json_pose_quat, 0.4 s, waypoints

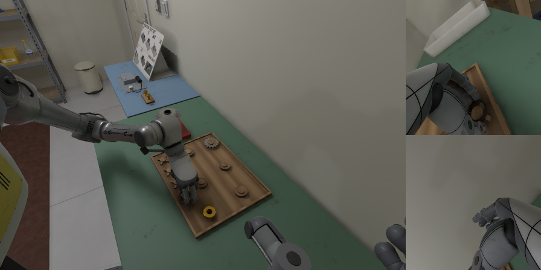R 535 -234 507, 14 99 -3, 94 -14 -31, 104, tips 9 -10 133, 25 112 135, 7 113 135, -11 113 131. L 461 166 29, 1 -3 -100, -32 95 -4, 37, tips 14 -22 134, 26 -76 136, 7 -76 136, -11 -44 68. Base. Camera 428 -276 654, 17 75 -64, 97 -25 -3
{"right": {"position": [0.535, -0.234, 0.507], "rotation": [0.534, -0.608, -0.380, -0.448], "gripper": 0.104, "thumb": [0.009, -0.010, 0.133], "index": [0.025, 0.112, 0.135], "middle": [0.007, 0.113, 0.135], "ring": [-0.011, 0.113, 0.131]}, "left": {"position": [0.461, 0.166, 0.029], "rotation": [0.003, -0.163, 0.987, -0.018], "gripper": 0.037, "thumb": [0.014, -0.022, 0.134], "index": [0.026, -0.076, 0.136], "middle": [0.007, -0.076, 0.136], "ring": [-0.011, -0.044, 0.068]}, "base": [0.000, 0.000, 0.000]}

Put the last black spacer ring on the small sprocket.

{"right": {"position": [0.535, -0.233, 0.507]}, "left": {"position": [0.461, 0.166, 0.048], "rotation": [0.003, -0.163, 0.986, -0.019], "gripper": 0.023, "thumb": [0.015, -0.026, 0.134], "index": [0.026, -0.073, 0.135], "middle": [0.007, -0.074, 0.135], "ring": [-0.011, -0.044, 0.067]}}
